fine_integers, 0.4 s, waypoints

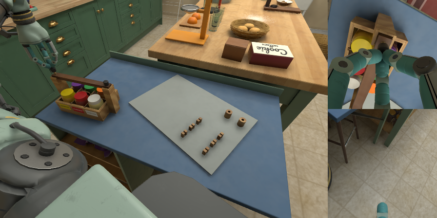R 289 -435 199, 64 52 -57, 54 -83 -15, 142, tips 0 -82 147, 71 41 147, -71 41 147. L 260 747 193, 0 -1 -100, 33 94 -1, 1, tips 0 9 147, 8 -5 147, -6 -4 147. Base. Head 38 46. Camera 87 51 524, 55 42 -72, 61 -79 0
28876,-43497,19875,-24017,-6124,-11856,14210,0,-8182,14668,7069,4080,14674,-7073,4082,14672,25996,74684,19344,5325,30934,-114,70,0,881,14679,783,-458,14709,-608,-380,14730,0,0,0,6590,8030

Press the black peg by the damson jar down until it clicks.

28878,-43500,19874,-24006,-6111,-11852,14210,0,-8180,14669,7068,4079,14675,-7068,4079,14675,25987,74689,18163,5326,30935,-115,17,0,325,14520,27,-23,14376,74,9,14388,-1,5,1,6581,8030
